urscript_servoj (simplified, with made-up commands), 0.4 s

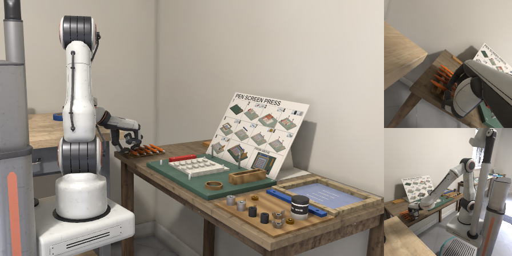R joints -61 4 131 -90 59 106, 447 329 7, 28 -4 -96, 95 -12 28, 0, tips 25 53 154, 26 78 156, 9 62 91, -14 58 82, -31 58 74. Torso joints 351. Base. Camera -464 -1100 455, 64 74 -20, 76 -65 3
servoj([-1.0613, 0.0712, 2.2844, -1.5668, 1.0353, 1.8437])
rq_move(255)
set_thumb([0.025, 0.053, 0.154])
set_index([0.026, 0.078, 0.156])
set_middle([0.009, 0.062, 0.091])
set_ring([-0.014, 0.058, 0.082])
set_little([-0.031, 0.058, 0.074])
set_torso([0.351])
set_base([0.000, 0.000, 0.0000])

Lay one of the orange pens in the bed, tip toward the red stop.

servoj([-1.0572, 0.0581, 2.2832, -1.5579, 1.0372, 1.8236])
set_thumb([0.026, 0.058, 0.152])
set_index([0.027, 0.072, 0.153])
set_middle([0.009, 0.064, 0.089])
set_ring([-0.014, 0.062, 0.079])
set_little([-0.030, 0.059, 0.072])
